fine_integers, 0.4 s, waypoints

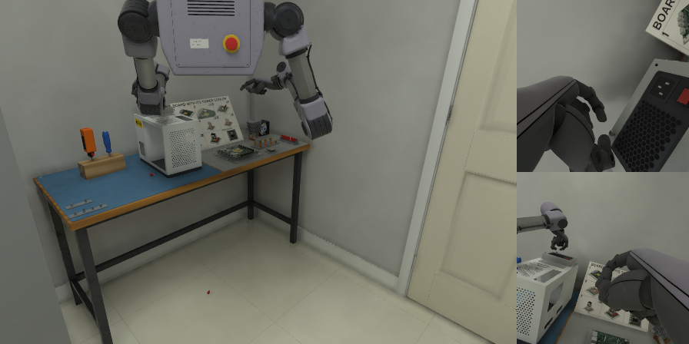R 418 -141 1110, 13 60 -79, 75 46 47, 0, tips 33 78 95, 26 110 121, 5 40 64, -11 38 58, -27 36 55. L 620 392 1047, -5 27 -96, -95 -31 -4, 8, tips 15 -30 108, 22 -63 110, 5 -43 74, -11 -40 66, -27 -38 59. Base. Camera -1043 -34 1353, 92 -9 -38, -10 -100 1
41837,-14085,110988,-12412,-25495,-9390,0,3256,7816,9479,2644,10990,12118,500,4007,6382,-1126,3784,5842,-2682,3609,5471,61989,39159,104695,-23786,17199,2975,813,1511,-2998,10827,2231,-6273,10954,500,-4348,7419,-1132,-4030,6605,-2712,-3793,5927,0,0,0

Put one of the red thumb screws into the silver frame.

41821,-14057,110936,-12415,-25497,-9380,0,3284,7823,9476,2600,10997,12114,500,4017,6398,-1109,3788,5833,-2662,3543,5535,62016,39155,106666,-23784,17202,2979,790,1522,-3054,10839,2240,-6279,10951,500,-4349,7430,-1138,-4030,6615,-2715,-3792,5884,13,-20,0
